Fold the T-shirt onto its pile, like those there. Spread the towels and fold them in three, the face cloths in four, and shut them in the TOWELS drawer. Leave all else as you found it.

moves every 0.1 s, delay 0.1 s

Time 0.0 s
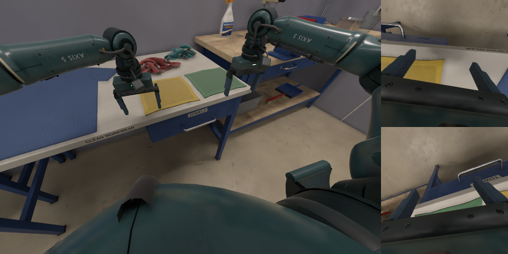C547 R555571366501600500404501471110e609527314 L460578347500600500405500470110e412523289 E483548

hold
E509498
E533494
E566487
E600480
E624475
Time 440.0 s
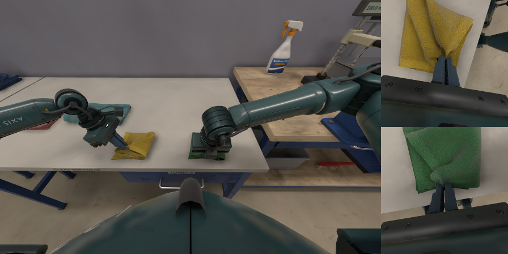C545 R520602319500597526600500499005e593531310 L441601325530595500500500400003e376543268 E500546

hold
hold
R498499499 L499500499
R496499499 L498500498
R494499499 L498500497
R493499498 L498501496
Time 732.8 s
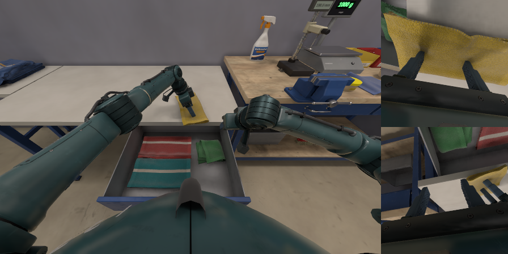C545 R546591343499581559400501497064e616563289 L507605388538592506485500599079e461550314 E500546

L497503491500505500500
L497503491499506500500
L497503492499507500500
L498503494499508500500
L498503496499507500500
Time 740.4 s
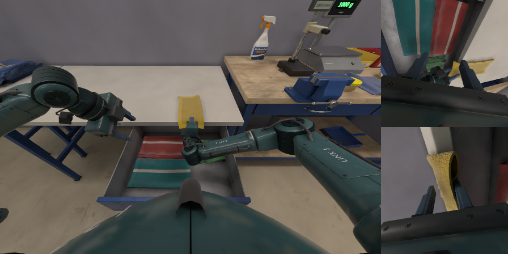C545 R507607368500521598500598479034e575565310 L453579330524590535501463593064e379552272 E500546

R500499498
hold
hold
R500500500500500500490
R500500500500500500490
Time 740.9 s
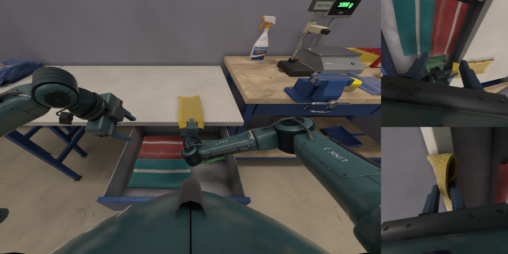C545 R507607368500521598500598479018e575565310 L453580330524590535501463593064e379552272 E500546

R500500500500500500493
R500500500500500500493
R500500500500500500493
hold
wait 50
R500497500498500500500
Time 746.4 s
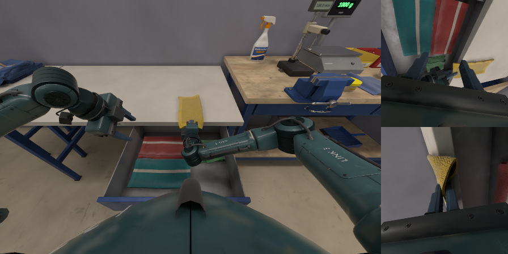C545 R507607368500521598500598479008e575565310 L453580330524590535501463593064e379552272 E500546

R500493500496500500500
R500487500493500500500
R500483500491500500500
R500480500489500500500
R500479500488499500500
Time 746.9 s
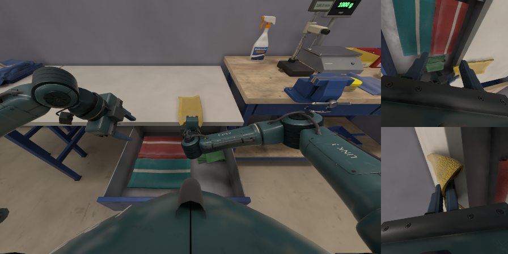C545 R507601367500532595500595468008e578561311 L453580330524590535501463593064e379552272 E500546

R500478500488499500500
R500478500488500500500e504479504
R500477500488500500500e503477504
R500477500489500500500
R501477499489500500500
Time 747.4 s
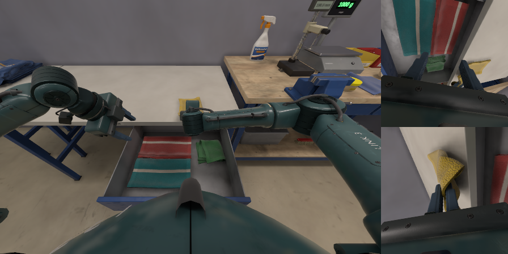C545 R507589368500552586500586448008e581550313 L453579330524590535501463593064e379552272 E500546

R501477499490500500500
R500477499491500500500
R500477500491500500500
R501476500493500500500
R501476499494500500500
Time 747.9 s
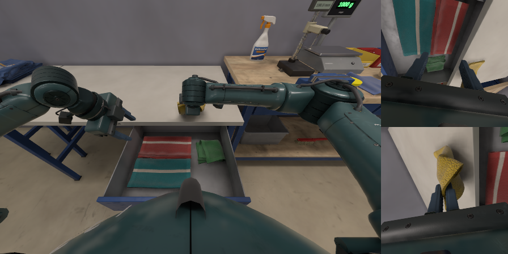C545 R507577367500566575500575434008e582541314 L453579330524590535501463593064e379552272 E500546

R501476498496500500500
R501476498496500500500
R502476498496500500500
R503476497497500500500
R504477495497500500500
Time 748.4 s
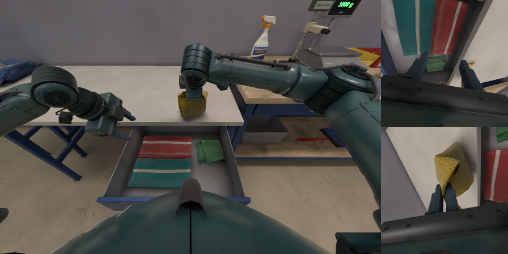C545 R508563366500572570500570428007e582534314 L453579330524590535501463593064e379552272 E500546

R506478493496500500500e503485498
R510483489497500499500
R514488485498500499500
R516493482498500500500
R517495482498500500500
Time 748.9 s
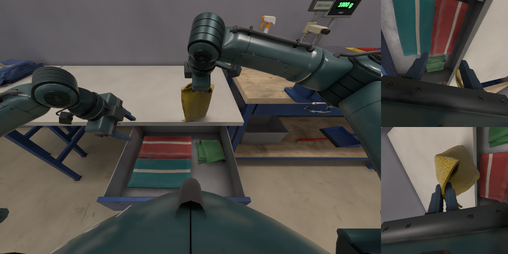C545 R513555360500575566500566425007e585529312 L453580330524590535501463593064e379552272 E500546

R516499481498500500500
R516502480497500500500
R515506481496500500500
R514510481495500500500
R513513481495500499500
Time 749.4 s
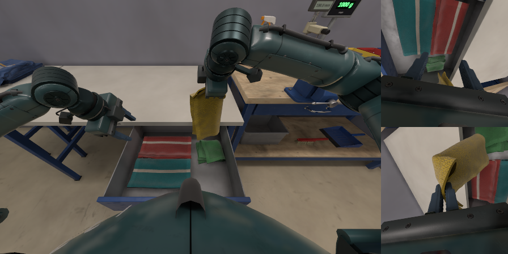C545 R521555350499578562500562422007e594529309 L453579330524590535501463593064e379552272 E500546

R513515481494500499500
R511516483494500500500
R509517483493500500500
R508519484492500500500
R507521485491500500500
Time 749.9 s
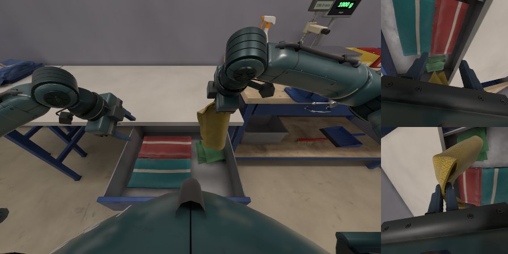C545 R527564340500585553500553415007e600533306 L453579330524590535501463593064e379552272 E500546

R506523486490500500500
R504523487489500500500e504508498
R503522489489500500500e503507498
R502519492491500500500
R501516494493500500500
